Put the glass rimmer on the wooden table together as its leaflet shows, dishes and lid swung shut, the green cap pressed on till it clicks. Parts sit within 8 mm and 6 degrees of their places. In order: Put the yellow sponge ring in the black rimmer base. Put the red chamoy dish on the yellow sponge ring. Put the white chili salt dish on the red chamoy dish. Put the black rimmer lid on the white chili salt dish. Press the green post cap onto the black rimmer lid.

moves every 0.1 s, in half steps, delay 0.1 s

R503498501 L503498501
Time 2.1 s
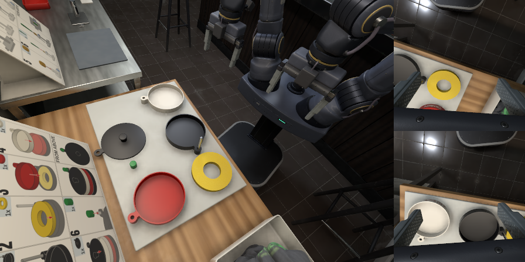C554 R532600400500600500572500430110e571529468 L573587338500600500571500430110e649530355

B504501497
B515502489
B529503479
B542504469
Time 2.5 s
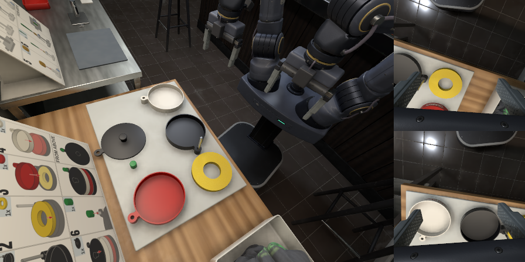C554 R528600399500600500569500428110e568529465 L567587336500600500569500428110e643530350

B551505462
B558505456
L500500500 B562505454
B560505455
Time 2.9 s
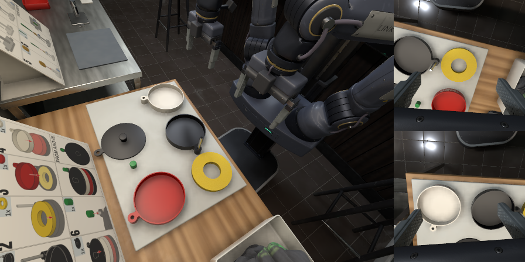C554 R510600395500600500560500420110e558529455 L540587327500600500560500420110e618530332

B555505459
B546505465
B534504474
B520502484
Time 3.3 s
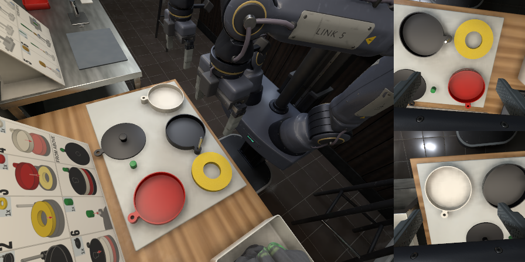C554 R494600393500600500551500414110e549529449 L517588322500600500551500414110e596530319

hold
hold
hold
hold
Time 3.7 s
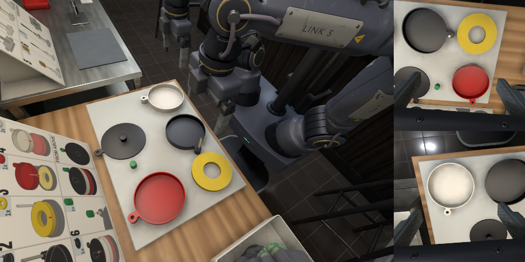C554 R493600394500600500550500414110e548529448 L516587323500600500550500413110e594530318

hold
hold
hold
R494498506500518500460 L512520497500500500460
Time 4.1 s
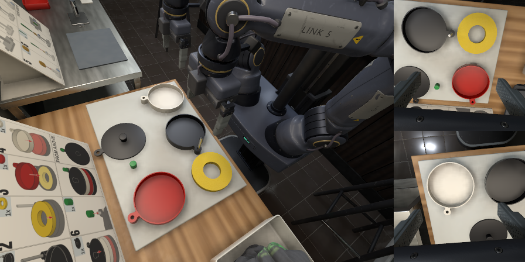C554 R493600393500600500550500414110e548529448 L515587323500600500550500413110e594530318

R485500510500538500460 L523544492500500500460
R474500514500562500460 L539574487500500500460
R465498522501584502460 L553600483
R459498526501594502460 L558612482501500502460
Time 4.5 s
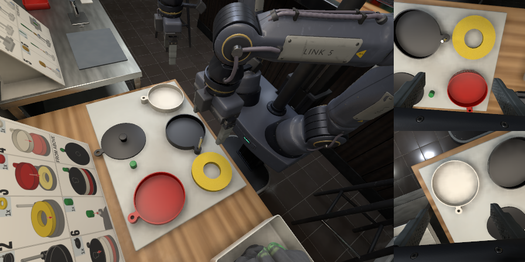C554 R487600397500600500509500400074e546529447 L522603320500600500550500413083e599529316

R457498525500598500460 L558616482501498502460
R458498524498596501460 L547618484500500500460
R457500525500598500460 L536620489
R457500525500598500472 L525608494500500500500
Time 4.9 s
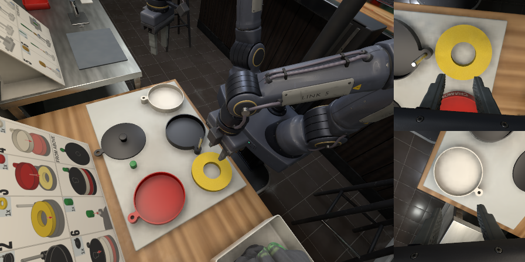C554 R477600402500600500441500420036e542529444 L532629317500600500550500413028e599530314

R455498526501600502500 L515594498
R458498527501598502500 L508568497
R461498525500594500500 L504542500
R465498522500586500500 L503520501
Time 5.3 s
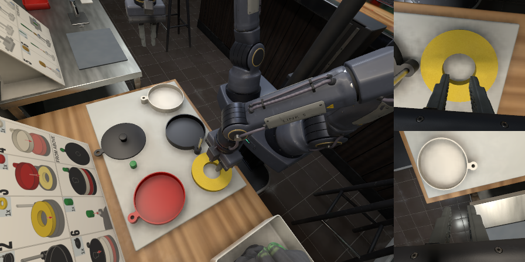C554 R468600407501600500402501480022e538530441 L534645316500600500550500413028e591532313

R470498519501574502500
R480500513501552502500
R488498507499534503500
R496498505500516500500
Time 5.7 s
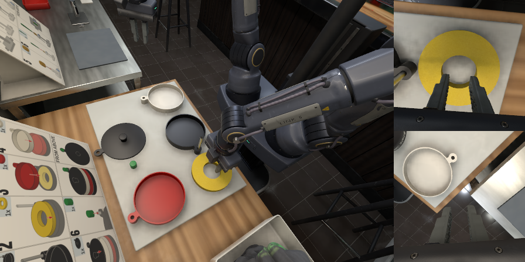C554 R462600410500600500402500522022e535531438 L534646316500600500550500414028e590532313

R501498502500504500500
hold
hold
hold
hold
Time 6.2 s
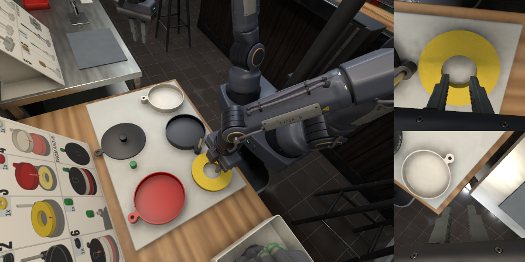C554 R462600411500600500403500523022e535531438 L534646316500600500550500414028e590532313

hold
R504496500 L504498500
hold
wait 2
L500512500
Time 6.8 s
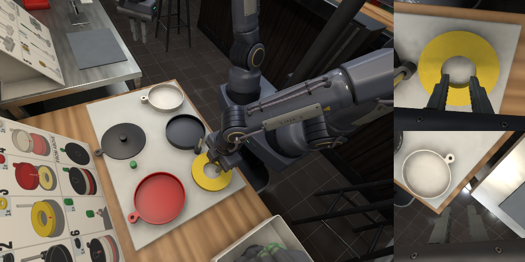C554 R462600410500600500403500523022e535531438 L534645316500600500550500414028e591532313

L500528500
L503542501
L503546501
L503538501
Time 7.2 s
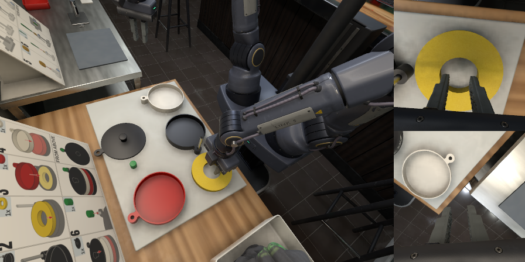C554 R462600410500600500403500523022e535531438 L534652316500600500550500414028e585535312

L502526499
L502512499
hold
hold
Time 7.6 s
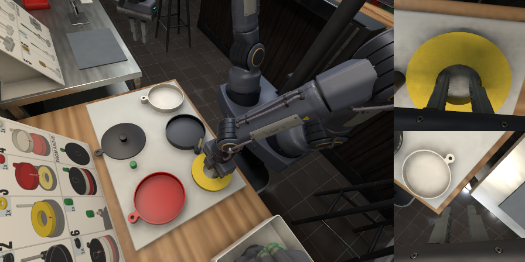C554 R462600410500600500403500523022e535531438 L534657316500600500550500414028e582536312

L501498502500500500516
hold
hold
hold
hold
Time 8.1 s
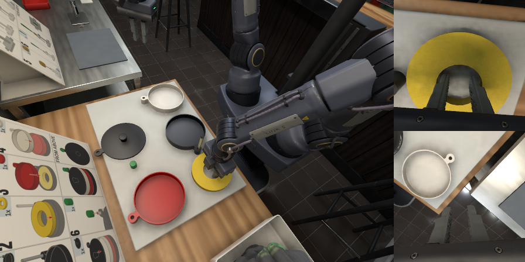C554 R462600410500600500403500523022e535531438 L534657316500600500550500414037e582536312

hold
L502496499
L502478499
L503454501
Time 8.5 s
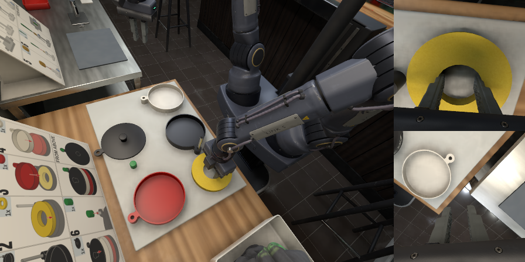C554 R462600410500600500403500523022e535531438 L534655316500600500550500414042e583536312

R503498501 L503422501
L501396502
L501388502
L499398506
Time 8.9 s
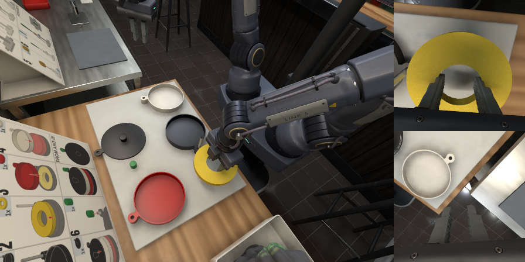C554 R462600411500600500403500523022e535531438 L534635316500600500550500414042e597530313

L492426517
L483456532
L465480557
L452496578
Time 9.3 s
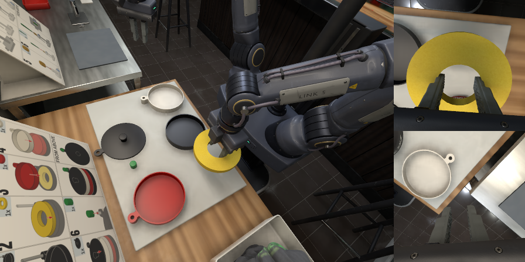C554 R462600410500600500403500523022e535531438 L530624323500600500550500414042e599529316

L442504596
L440504604
L439504605
L442502599
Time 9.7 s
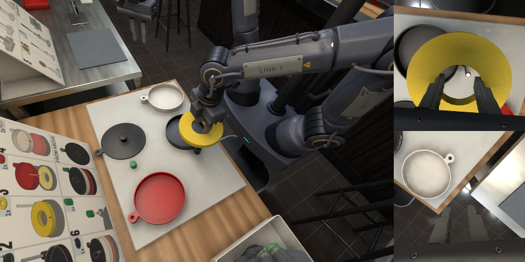C554 R462600411500600500403500523022e535531438 L516625345501600500550500414042e584532324

L449504584
L461510570
L474536545
L488562522
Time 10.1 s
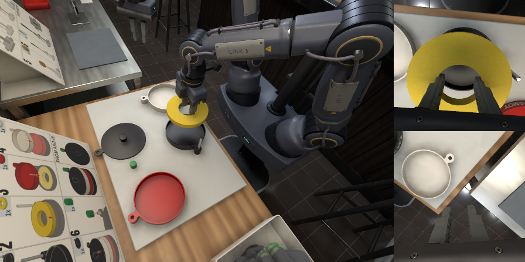C554 R462600411500600500403500523022e535531438 L507629360501600500550500414042e573536333

L495580508
L501578502
L504560500
L503536498
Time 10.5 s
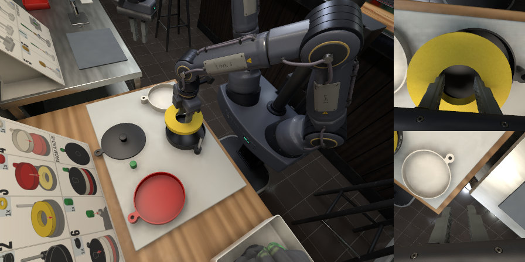C554 R462600411500600500403500523022e535531438 L506645361500600500550500414042e565541335

L503518498
hold
hold
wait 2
L511502484
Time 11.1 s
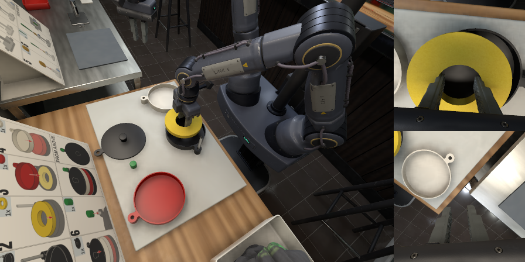C554 R462600411500600500403500523022e535531438 L507647361500600500550500414042e564542336

L518510469
L518522469
L511532484
L506534494
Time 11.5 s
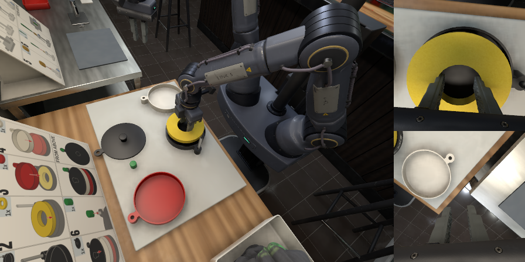C554 R462600411500600500403500523022e535531438 L509651356500600500550500414042e564542333

L503530498
L503518498
hold
hold
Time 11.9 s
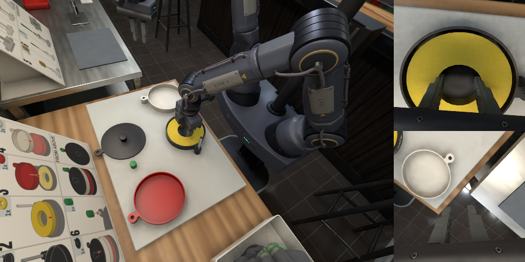C554 R462600411500600500403500523022e535531438 L509656356500600500550500414042e562544334

hold
L503498501500500500490
L503498501500500500490
L503500501498500501490
L502500499
L502498499500500500490
L502498499500498500490
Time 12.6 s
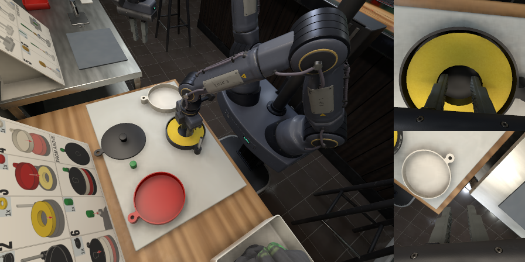C554 R462600411500600500403500523022e535531438 L509656356500600500550500414032e562544334

hold
hold
L502496499
L502478499
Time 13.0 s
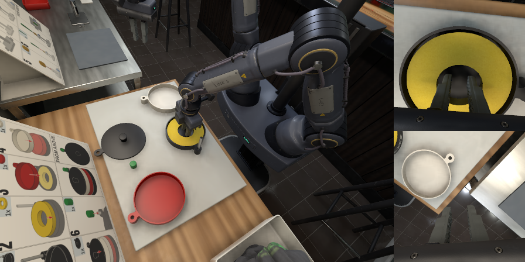C554 R462600411500600500403500523022e535531438 L509656356500600500551500414022e562544334

L502456499501502502500
L498428494501506502500
L493416481500514500500
L477428453500536500500
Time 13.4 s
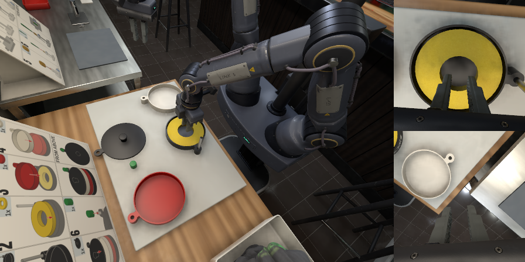C554 R462600411500600500403500523022e535531438 L508643354499600500546500411022e569539331

L465456425500558500500
L453486404500574500500
L448506396499582498500
L445516391499586498500
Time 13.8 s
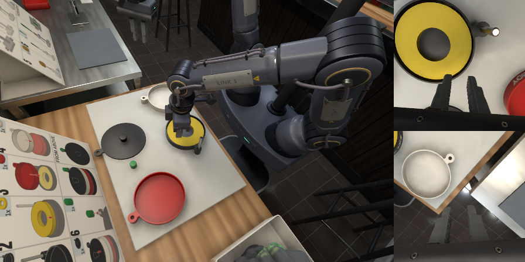C554 R462600411500600500403500523022e535531438 L499638335500600500497500400022e566543318

L446516392500586500500
L446516392501586502500
L444516389501588502500
L446516392499586503500
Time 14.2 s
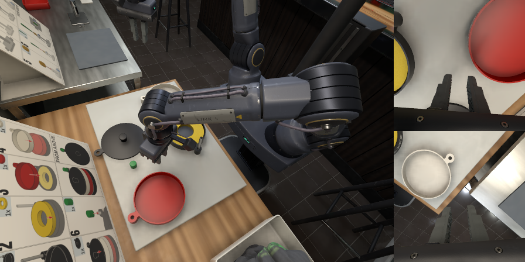C554 R462600411500600500403500523022e535531439 L486642312500600501439501421022e560556305

L448516396498584501500
L454514408498574501500
L462510425498562501500
L474506448499544503500
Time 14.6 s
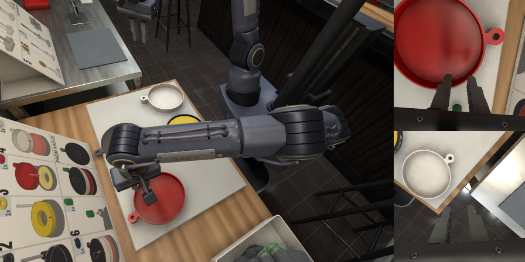C554 R462600410500600500403500523022e535531439 L476645292501600500407501464022e553570299

L483504466499528503500
L491502482498514501500
hold
hold
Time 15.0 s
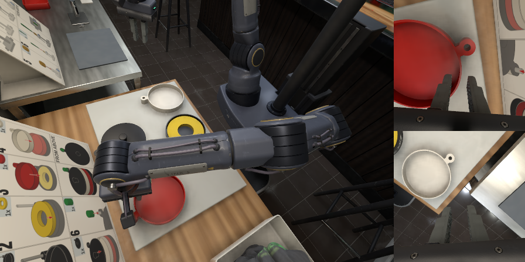C554 R462600411500600500403500523022e535531439 L473646287500600500403500477022e550575298

hold
L503510501
L503524501
L503538501500502500500
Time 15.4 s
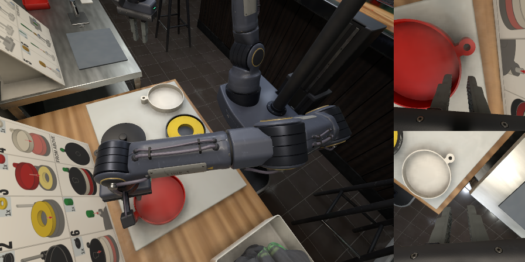C554 R462600411500600500403500523022e535531439 L473648287500600500403500477022e550576298

L500542500
L502534499
L502522499
L503510501
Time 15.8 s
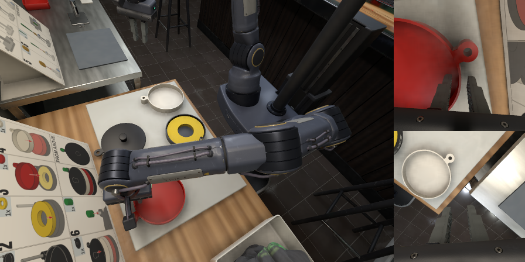C554 R462600411500600500403500523022e535531439 L473655287500600500402500478022e549579297

L503502501500502500500
hold
hold
L503498501501500502478
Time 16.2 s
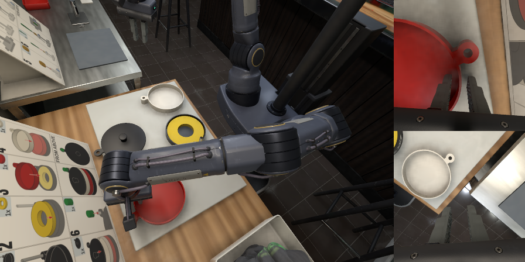C554 R462600411500600500403500523022e535531439 L473656287500600500402500479022e549579297

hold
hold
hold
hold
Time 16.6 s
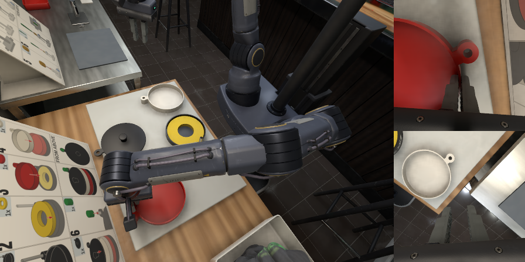C554 R462600411500600500403500523022e535531439 L473656288500600500402500479002e549579297

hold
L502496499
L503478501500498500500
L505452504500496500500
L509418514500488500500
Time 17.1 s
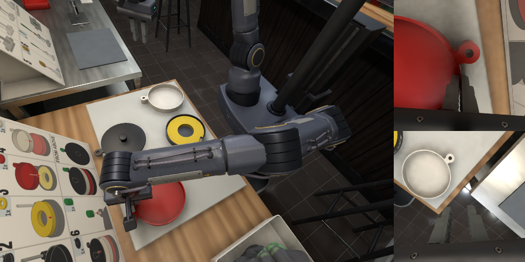C554 R462600410500600500403500523022e535531439 L473653288499600500402499478002e550576297

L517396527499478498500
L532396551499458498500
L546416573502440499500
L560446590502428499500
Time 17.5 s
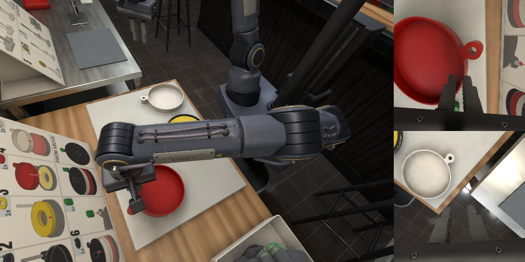C554 R462600411500600500403500523022e535531439 L478633296500600500410500456000e557561302

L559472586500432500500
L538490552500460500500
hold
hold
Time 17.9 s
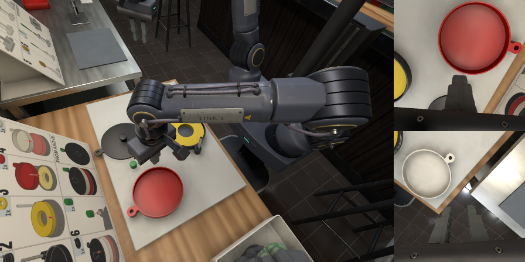C554 R462600411500600500403500523022e535531438 L487628310499600499433499426000e564551306

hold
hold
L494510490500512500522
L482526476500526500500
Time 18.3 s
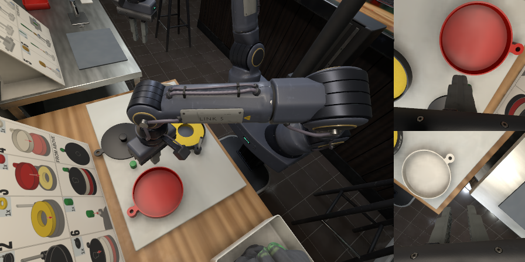C554 R462600411500600500403500523022e535531439 L487628309500600500432500427000e563552305

L466546458500544500500
L454558446500560500500
L454558446500560500500
L461548454500552500500
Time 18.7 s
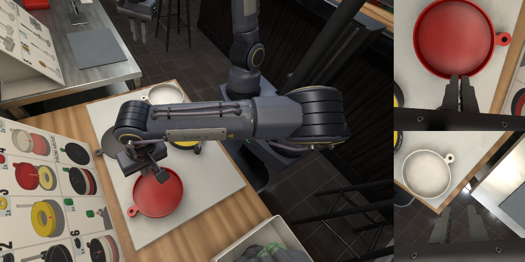C554 R462600411500600500403500523022e535531439 L478639300501600500411501455017e554566301

L474534467499536503500
L483522480499524503500
L494510490
hold
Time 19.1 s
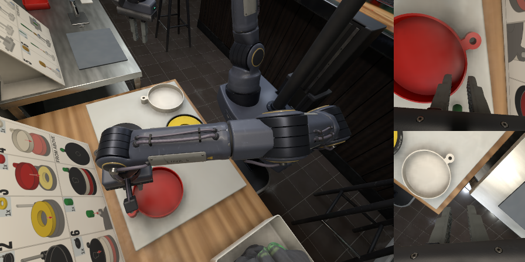C554 R462600411500600500403500523022e535531439 L473645294500600500402500478022e550573300

L502498499
hold
hold
L500506493500498500500
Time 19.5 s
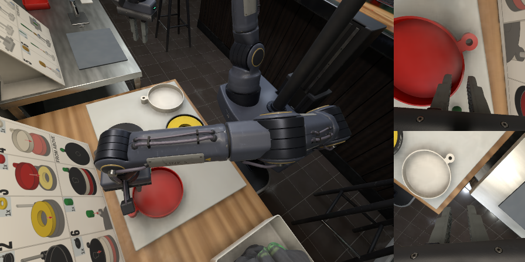C554 R462600411500600500403500523022e535531439 L472646293500600500402500478022e550573300

L496516486500496500500
L497534488
L500544496500498500500
L502540499
